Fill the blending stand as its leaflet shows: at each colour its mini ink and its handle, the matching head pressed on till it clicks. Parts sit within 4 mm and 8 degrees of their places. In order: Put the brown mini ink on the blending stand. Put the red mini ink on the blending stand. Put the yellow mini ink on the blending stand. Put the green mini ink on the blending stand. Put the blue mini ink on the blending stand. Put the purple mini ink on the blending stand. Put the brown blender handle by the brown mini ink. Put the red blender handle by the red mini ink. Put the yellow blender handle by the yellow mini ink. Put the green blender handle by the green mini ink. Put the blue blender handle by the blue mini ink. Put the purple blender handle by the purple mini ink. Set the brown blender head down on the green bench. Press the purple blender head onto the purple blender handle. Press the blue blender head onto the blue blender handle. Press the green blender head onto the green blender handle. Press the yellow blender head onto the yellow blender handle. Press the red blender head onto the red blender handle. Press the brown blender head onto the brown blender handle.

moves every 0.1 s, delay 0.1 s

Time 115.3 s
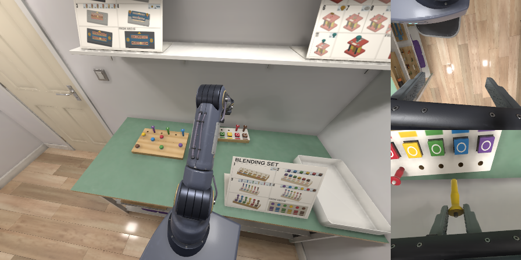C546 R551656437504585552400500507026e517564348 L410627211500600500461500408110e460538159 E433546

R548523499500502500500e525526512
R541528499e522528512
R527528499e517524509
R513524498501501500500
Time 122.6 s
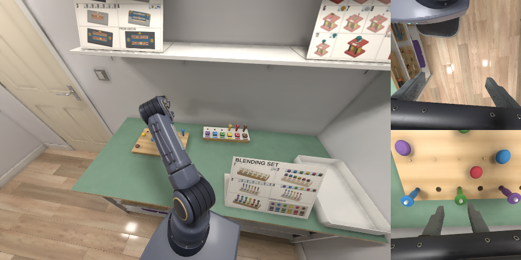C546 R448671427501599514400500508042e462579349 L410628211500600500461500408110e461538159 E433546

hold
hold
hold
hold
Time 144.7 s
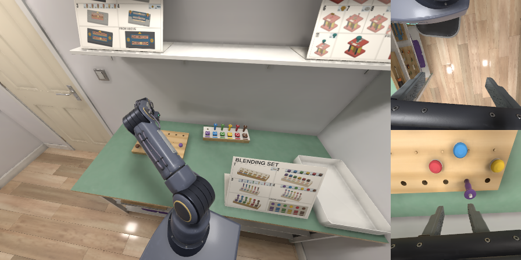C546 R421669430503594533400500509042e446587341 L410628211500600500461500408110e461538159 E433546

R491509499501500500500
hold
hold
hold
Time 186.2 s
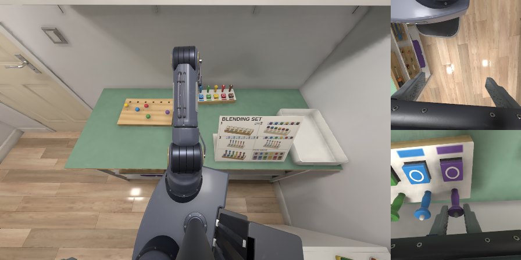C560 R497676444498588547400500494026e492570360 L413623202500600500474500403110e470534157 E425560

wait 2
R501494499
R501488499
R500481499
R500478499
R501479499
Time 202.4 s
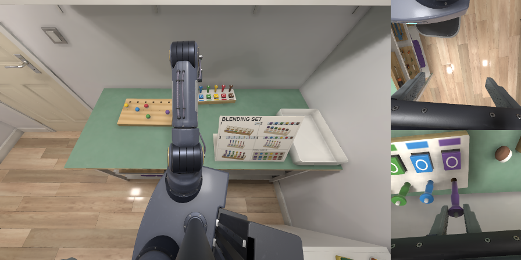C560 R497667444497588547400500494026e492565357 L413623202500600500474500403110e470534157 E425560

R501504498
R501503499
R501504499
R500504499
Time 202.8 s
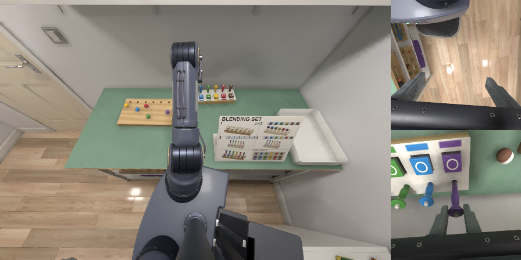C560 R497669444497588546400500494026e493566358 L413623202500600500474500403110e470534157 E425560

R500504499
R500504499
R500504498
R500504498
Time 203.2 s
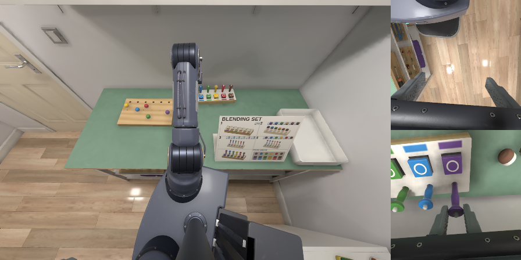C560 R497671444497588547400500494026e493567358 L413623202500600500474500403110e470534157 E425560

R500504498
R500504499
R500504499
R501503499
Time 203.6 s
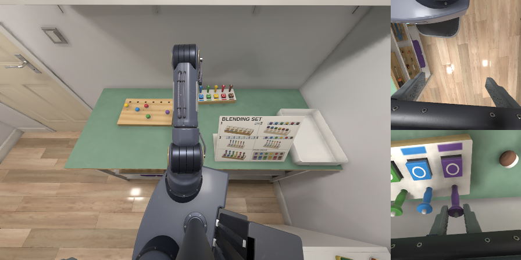C560 R497673444497588547400500494026e493569359 L413623202500600500474500403110e470534157 E425560

R501503499
R500504499
R500504499
R500503499
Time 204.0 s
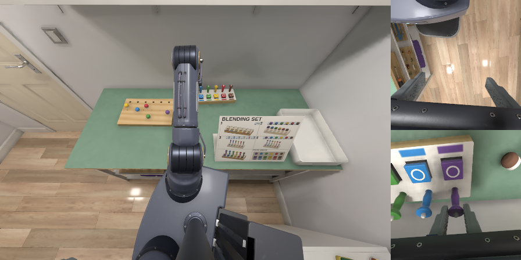C560 R497676444497588546400500494026e493570360 L413623202500600500474500403110e470534157 E425560

R501501499
hold
hold
R500501498500500499516
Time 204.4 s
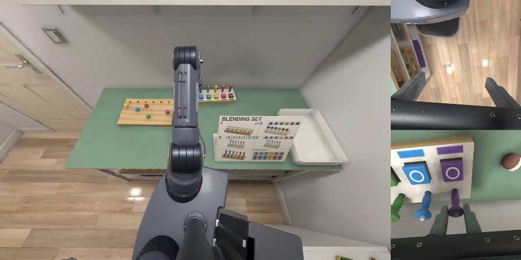C560 R497676444497588547400499494026e493570360 L413623202500600500474500403110e470534157 E425560

hold
hold
R501501499
hold
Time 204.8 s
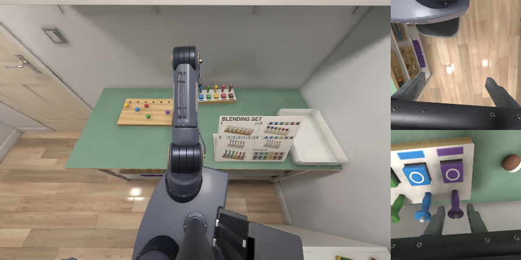C560 R497677444497588547400500494042e493571360 L413623202500600500474500403110e470534157 E425560

hold
hold
hold
hold
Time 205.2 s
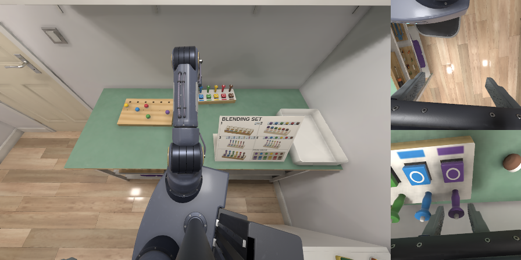C560 R497677444498588547400500494042e493571360 L413623202500600500474500403110e470534157 E425560

R500490499501497500500
R499481498501493501500
R498470497501488501500
R494467496502484500500
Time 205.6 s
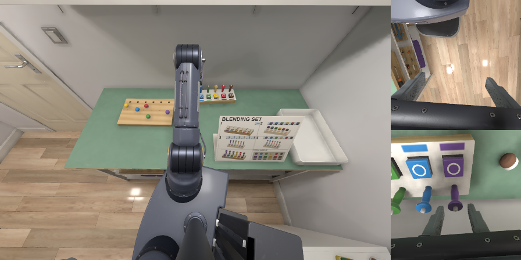C560 R496670444492588547401500484042e497566357 L413623201500600500474500403110e470534157 E425560

R485472490502482500500
R476482483502482501505
R469491478502482501500
R466497476502482501500
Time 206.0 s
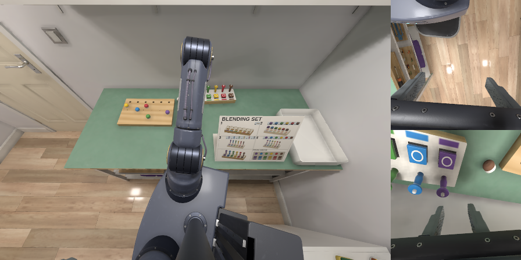C560 R487661438479586546409500459042e503559352 L413623202500600500474500403110e470534157 E425560

R468507477502482501500
R472518480501481502500
R481528486501482502500
R488535490501482502500
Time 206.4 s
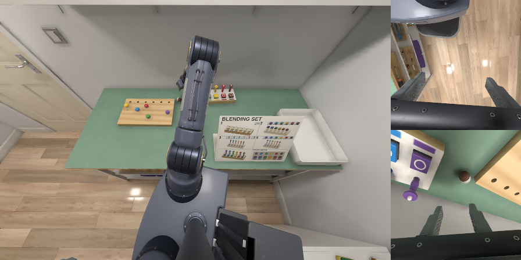C560 R475668430466585541423500436047e509563353 L413623202500600500474500403110e470534157 E425560

R492539493502482502500
R495536496502484502500
R498531497501487501500
R499522498501491501500
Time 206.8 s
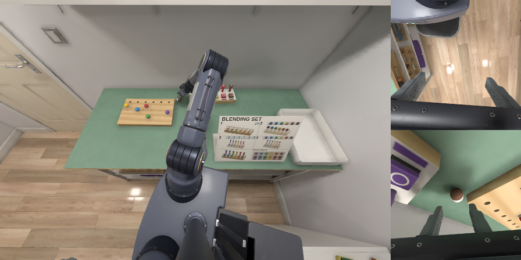C560 R473684428456583533440500420047e518578359 L413623202500600500474500403110e470534157 E425560

R499511498
hold
R500499499500500500500
hold
hold
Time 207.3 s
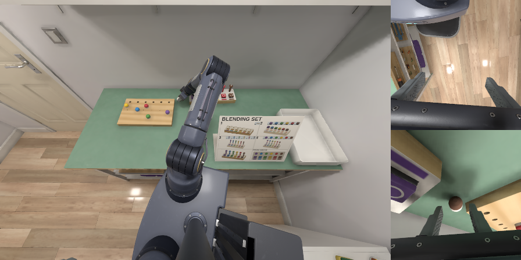C560 R472687428454583531443500418047e520581360 L413623202500600500474500403110e470534157 E425560

R498503501
R496507503
R494511504
R493512504
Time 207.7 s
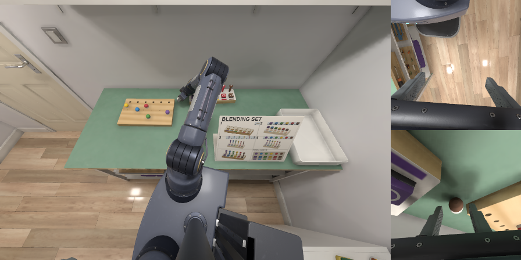C560 R471690429454583531443499418047e519584362 L413623202500600500474500403110e470534157 E425560

R494510503
R495508502
R497504501
R498502500
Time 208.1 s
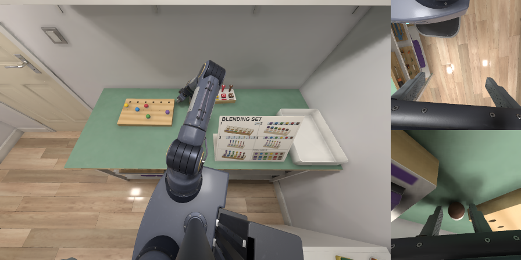C560 R469694431454583531443500418047e517588364 L413623201500600500474500403110e470534157 E425560

hold
hold
R501499499500500500471
hold
R500499499
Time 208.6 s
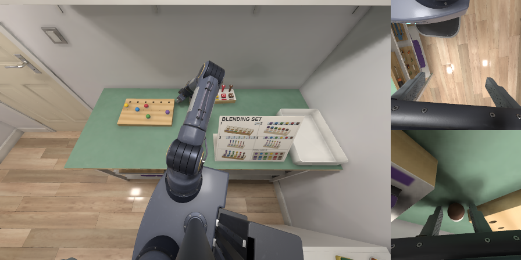C560 R469695431454583531443499418046e517588364 L413623201500600500474500403110e470534157 E425560

hold
hold
hold
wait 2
R501495498499499497500
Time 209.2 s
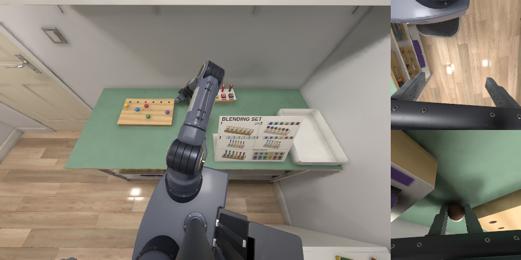C560 R468695431454583531443499418029e517588364 L413623202500600500474500403110e470534157 E425560

R502491497497498494500
R503485495494496490500
R506482492492494488500
R509481488491494486500
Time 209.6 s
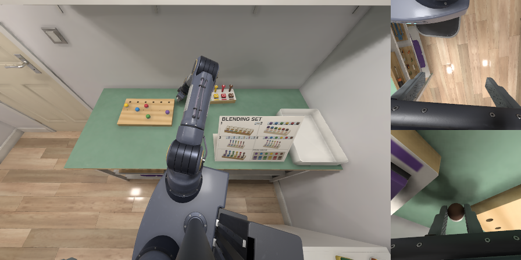C560 R470689429463590522448500414029e507580363 L413623201500600500474500403110e470534157 E425560

R513484485491494485500
R515486483492494484500e471481494
R516489481492494484500
R516492480492494485500
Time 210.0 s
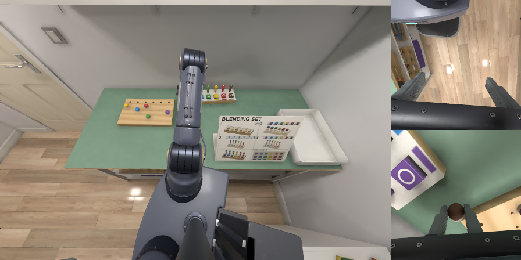C560 R476684422483598508456500410029e496572361 L413623202500600500474500403110e470534157 E425560

R517493480493494484500
R518496479493494484500
R518496479494494484500
R518497479494494484500
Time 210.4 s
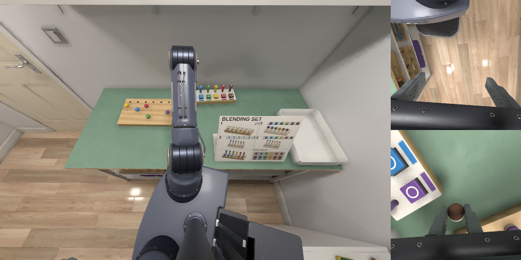C560 R484682414506600498464500407029e488569359 L413623202500600500474500403110e470534157 E425560

R518498479494494484500
R518499479494494484500
R519500479495494483500
R519501480496494483500
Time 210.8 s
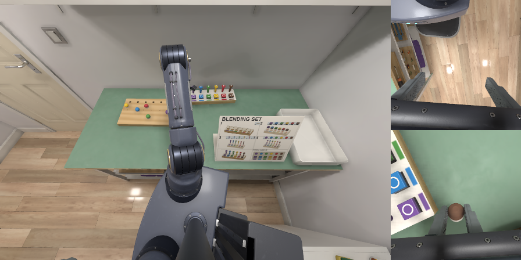C560 R491682406530595492472500404029e480568358 L413623202500600500474500403110e470534157 E425560

R518502481496494483500
R517503481496494483500
R517505482496494483500
R516508484497494483500
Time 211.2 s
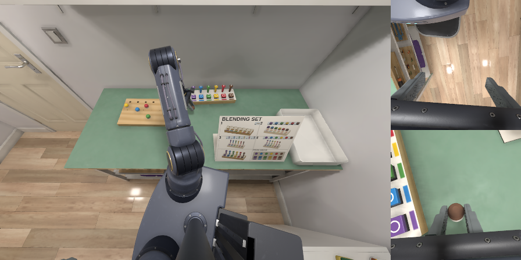C560 R499684398553584490481500402029e471571358 L413623202500600500474500403110e470534157 E425560

R514510486497494484500
R511513489498494484500
R509515491498494484500
R506515495499495487500
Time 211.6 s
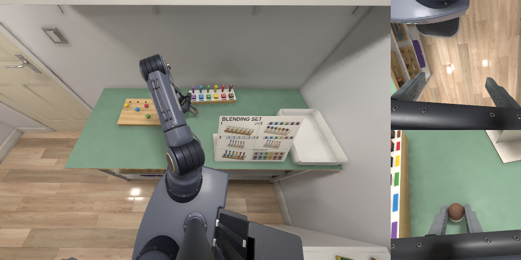C560 R504689393572569493490500400029e460581359 L413623202500600500474500403110e470534157 E425560

R504512498500497492500
R502506498
R501501498500500499500
hold
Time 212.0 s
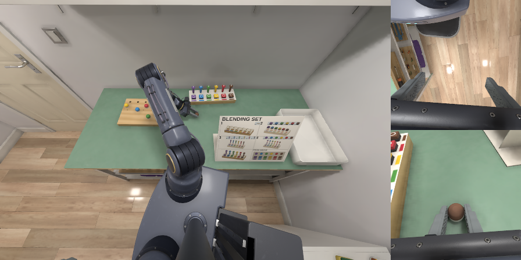C560 R505693393578563495493501400029e456587359 L413623202500600500474500403110e470534157 E425560

hold
R501500500
R501502500
R501504499499500501500
R501505499
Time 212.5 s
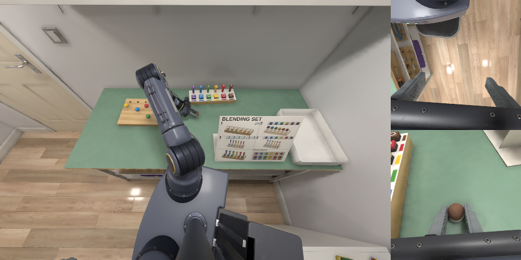C560 R505694393578563494493500400029e457588359 L413623202500600500474500403110e470534157 E425560

R501504499
R500503499
R500499499
hold
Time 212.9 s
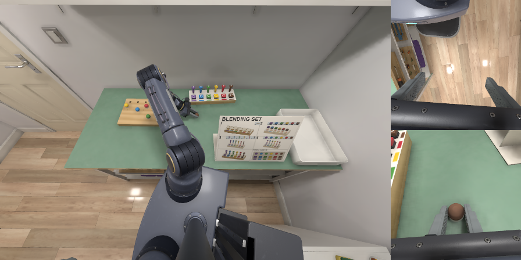C560 R505695393578563494493499400029e457589360 L413623202500600500474500403110e470534157 E425560

hold
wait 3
R501499499501500500518
hold
hold
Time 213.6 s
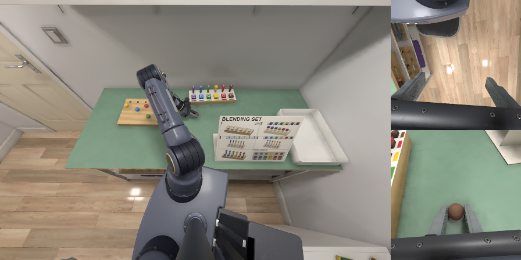C560 R505694393577563494493500400029e457588359 L413623202500600500474500403110e470534157 E425560

hold
hold
hold
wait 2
R494491500
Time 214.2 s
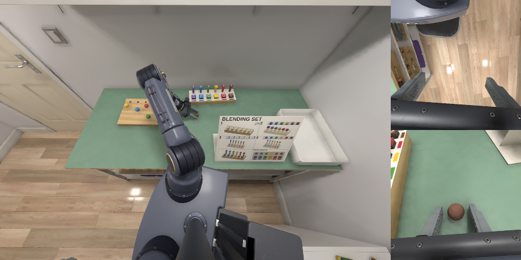C560 R505694393577563494493500400047e457588359 L413623202500600500474500403110e470534157 E425560

R487484500
R484480500
R486482500
R492488500
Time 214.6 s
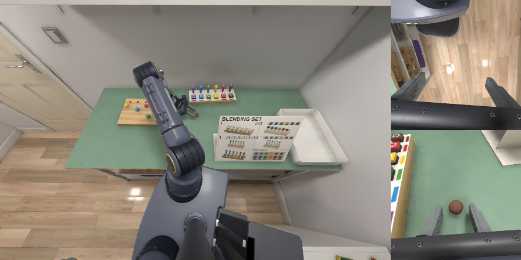C560 R499687394577563494493500400047e455583357 L413623202500600500474500403110e470534157 E425560

R497495499
hold
hold
R501496499500503502500
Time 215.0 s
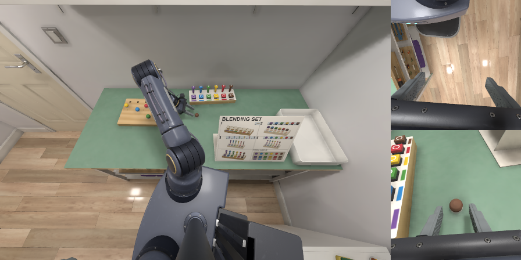C560 R498686393577563494493500400047e455582356 L413623202500600500474500403110e470534157 E425560

R500492499500507504500
R499487498501510507500
R498485497502513509500
R497483496502515509500
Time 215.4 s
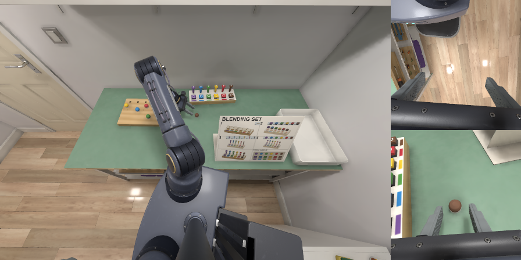C560 R497682393570570485479500402047e461577357 L413623202500600500474500403110e470534157 E425560

R495482497502515510496
R493483497503515510500
R490484498504515509500
R485489498504515509500
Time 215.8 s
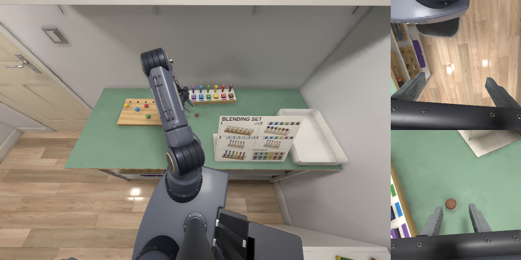C560 R494675392554580474458500409043e468569356 L413623202500600500474500403110e470534157 E425560

R481495498505515509500
R479499498506516509500
R478500499506515508500
R478501499506515508500
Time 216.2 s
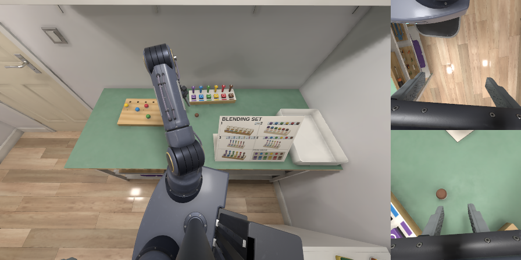C560 R485674392538588471438500421043e471567355 L413623202500600500474500403110e470534157 E425560

R479501499506515508500
R479500499507516508500
R479500500508515507500
R478500500508515506500
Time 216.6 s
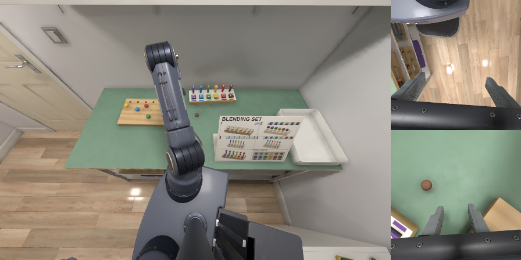C560 R475675392521594473422500437043e473564353 L413623202500600500474500403110e470534157 E425560

R478500500508515506500
R479499501509515506500
R480499501509515505500
R480499501509515504500
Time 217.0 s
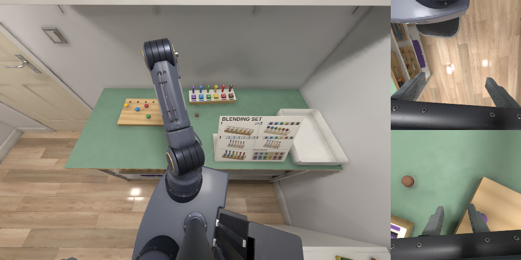C560 R466675393509598482410500456043e473560351 L413623202500600500474500403110e470534157 E425560

R480500501509515504500
R480500501510515504500
R480501501510515503500
R481502501510515502500
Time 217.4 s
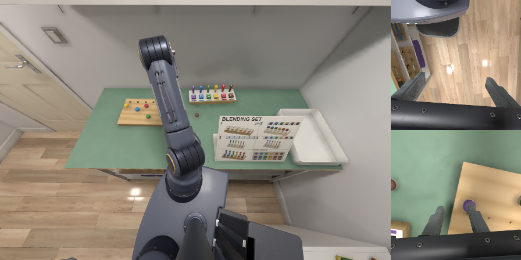C560 R457675394501600495403500477043e470557347 L413623202500600500474500403110e470534157 E425560

R482504502510514502500
R487506501508511502500
R492508500505507501500
R497505500
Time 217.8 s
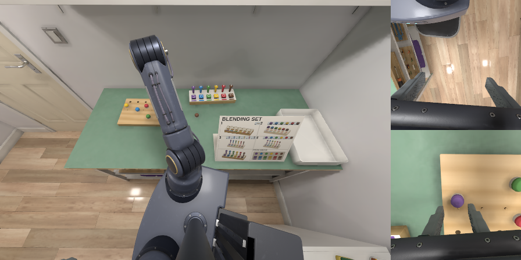C560 R451678394499600506400499494043e466557346 L413623202500600500474500403110e470534157 E425560

R499501500501501500500
hold
hold
R501506499
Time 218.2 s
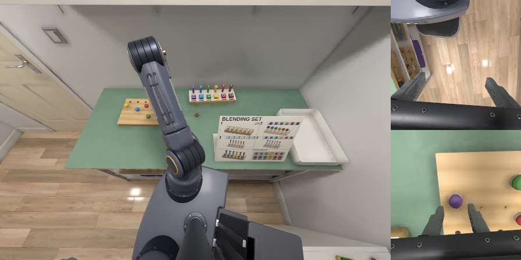C560 R451679395499600507400500495043e465558345 L413623202500600500474500403110e470534157 E425560

R501513499
R501518499
R501519500500500500500
R501516500
